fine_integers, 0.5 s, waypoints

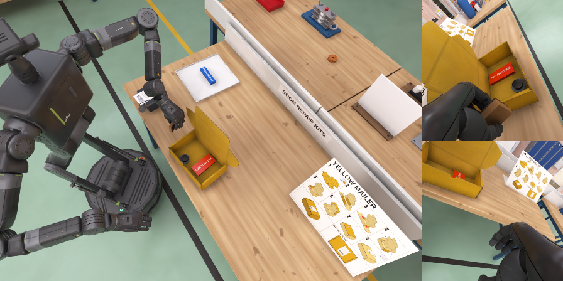R 414 -312 938, 0 3 -100, 90 43 2, 54, tips 15 13 124, 21 81 125, 4 82 126, -13 82 122, -27 84 109. L 417 159 935, -1 1 -100, -92 39 1, 12, tips 15 -30 124, 21 -58 126, 4 -56 125, -12 -52 122, -27 -53 109. Base. Camera 743 -450 2060, -10 45 -89, 97 25 1
41421,-31235,93751,-16678,-26423,-475,5380,1478,1256,12398,2107,8106,12530,390,8166,12559,-1255,8205,12180,-2744,8364,10930,41730,15945,93497,17332,-26185,-124,1156,1514,-3040,12436,2057,-5805,12575,448,-5589,12473,-1229,-5241,12156,-2717,-5296,10937,0,0,0

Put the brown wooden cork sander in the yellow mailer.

41502,-31295,93687,-16665,-26407,-490,5417,1463,1258,12393,2110,8103,12532,401,8177,12539,-1257,8190,12179,-2707,8453,10931,53186,9006,92807,13718,-28274,-45,0,1461,-4345,12042,2088,-5068,12352,383,-5303,12337,-1168,-5022,12085,-2710,-5293,10938,-4,2,-1
